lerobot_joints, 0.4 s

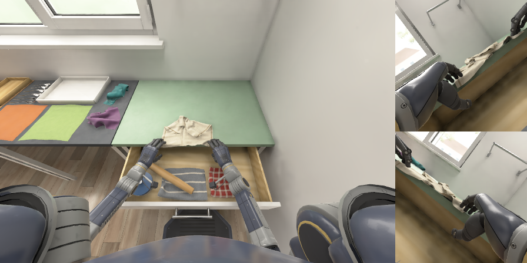R joints -4 -22 -5 93 -47 17 42, 443 -77 783, 67 27 -69, 64 25 72, 60, tips 15 13 124, 21 90 125, 4 86 125, -13 84 122, -27 81 111. L joints -62 -38 40 91 10 22 15, 444 195 783, 67 -27 -69, -64 26 -72, 66, tips 15 -8 125, 21 -88 125, 4 -90 125, -13 -85 122, -27 -84 111. Torso joints 575. Base. Head 0 54. Camera 103 0 1426, 58 0 -81, 0 -100 0
{"right_j1.pos": -3.9, "right_j2.pos": -21.9, "right_j3.pos": -5.0, "right_j4.pos": 92.5, "right_j5.pos": -46.9, "right_j6.pos": 17.5, "right_j7.pos": 42.1, "right_grip.pos": 63, "right_thumb_x.pos": 15.1, "right_thumb_y.pos": 12.8, "right_thumb_z.pos": 124.2, "right_index_x.pos": 21.1, "right_index_y.pos": 90.3, "right_index_z.pos": 125.0, "right_middle_x.pos": 3.5, "right_middle_y.pos": 85.8, "right_middle_z.pos": 124.8, "right_ring_x.pos": -12.8, "right_ring_y.pos": 84.5, "right_ring_z.pos": 121.7, "right_little_x.pos": -26.9, "right_little_y.pos": 80.7, "right_little_z.pos": 110.9, "left_j1.pos": -62.0, "left_j2.pos": -37.9, "left_j3.pos": 39.7, "left_j4.pos": 90.7, "left_j5.pos": 9.6, "left_j6.pos": 21.6, "left_j7.pos": 15.0, "left_grip.pos": 69, "left_thumb_x.pos": 14.9, "left_thumb_y.pos": -7.6, "left_thumb_z.pos": 124.8, "left_index_x.pos": 21.0, "left_index_y.pos": -87.6, "left_index_z.pos": 125.3, "left_middle_x.pos": 4.1, "left_middle_y.pos": -89.9, "left_middle_z.pos": 125.2, "left_ring_x.pos": -12.5, "left_ring_y.pos": -85.1, "left_ring_z.pos": 121.5, "left_little_x.pos": -26.7, "left_little_y.pos": -84.4, "left_little_z.pos": 110.5, "t1.pos": 574.8, "forward.pos": 0.0, "left.pos": 0.0, "turn_left.pos": 0.0, "pan.pos": 0.0, "tilt.pos": 54.3}

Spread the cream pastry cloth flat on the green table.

{"right_j1.pos": 0.6, "right_j2.pos": -21.0, "right_j3.pos": -7.9, "right_j4.pos": 90.1, "right_j5.pos": -43.6, "right_j6.pos": 21.2, "right_j7.pos": 37.7, "right_grip.pos": 58, "right_thumb_x.pos": 15.2, "right_thumb_y.pos": 18.2, "right_thumb_z.pos": 124.2, "right_index_x.pos": 21.1, "right_index_y.pos": 90.2, "right_index_z.pos": 125.0, "right_middle_x.pos": 3.5, "right_middle_y.pos": 86.6, "right_middle_z.pos": 124.8, "right_ring_x.pos": -12.8, "right_ring_y.pos": 86.1, "right_ring_z.pos": 121.7, "right_little_x.pos": -27.8, "right_little_y.pos": 90.3, "right_little_z.pos": 109.0, "left_j1.pos": -62.1, "left_j2.pos": -36.4, "left_j3.pos": 40.2, "left_j4.pos": 88.6, "left_j5.pos": 9.2, "left_j6.pos": 25.3, "left_j7.pos": 14.4, "left_grip.pos": 45, "left_thumb_x.pos": 14.9, "left_thumb_y.pos": -18.8, "left_thumb_z.pos": 124.3, "left_index_x.pos": 21.1, "left_index_y.pos": -75.2, "left_index_z.pos": 125.4, "left_middle_x.pos": 4.1, "left_middle_y.pos": -77.2, "left_middle_z.pos": 125.3, "left_ring_x.pos": -12.5, "left_ring_y.pos": -75.4, "left_ring_z.pos": 121.6, "left_little_x.pos": -27.2, "left_little_y.pos": -77.2, "left_little_z.pos": 109.4, "t1.pos": 574.8, "forward.pos": 0.0, "left.pos": 0.0, "turn_left.pos": 0.0, "pan.pos": 0.0, "tilt.pos": 54.3}
